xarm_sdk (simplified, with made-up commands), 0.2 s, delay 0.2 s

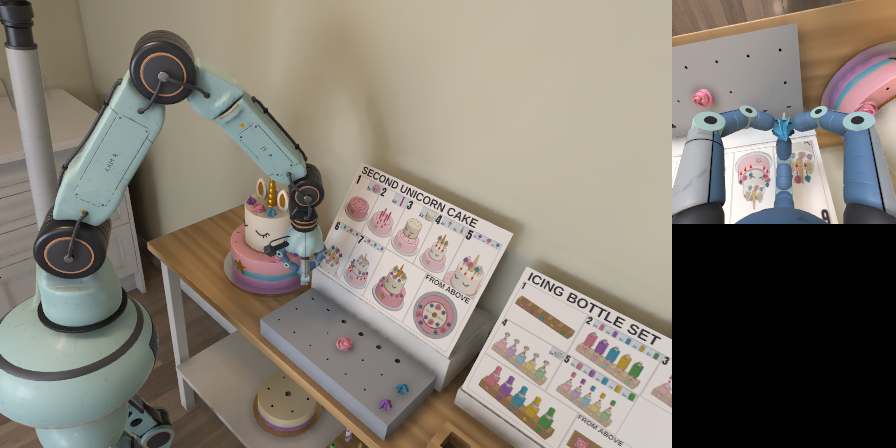R 443 -62 120, 6 7 -100, 32 94 9, 22, tips 0 -20 132, 17 10 131, -16 9 131. Base. Camera 63 -872 845, 41 73 -54, 89 -44 8
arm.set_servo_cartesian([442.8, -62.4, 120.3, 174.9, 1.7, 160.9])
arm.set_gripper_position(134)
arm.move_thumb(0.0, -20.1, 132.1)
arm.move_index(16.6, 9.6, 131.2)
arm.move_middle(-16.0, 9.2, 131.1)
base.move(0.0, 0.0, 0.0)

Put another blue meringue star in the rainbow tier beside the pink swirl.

arm.set_servo_cartesian([402.6, 55.9, 114.6, 171.0, 2.0, 149.4])
arm.set_gripper_position(48)
arm.move_thumb(0.0, -18.3, 131.0)
arm.move_index(14.3, 7.7, 129.8)
arm.move_middle(-13.5, 8.0, 129.7)
base.move(-0.1, 0.2, 0.0)
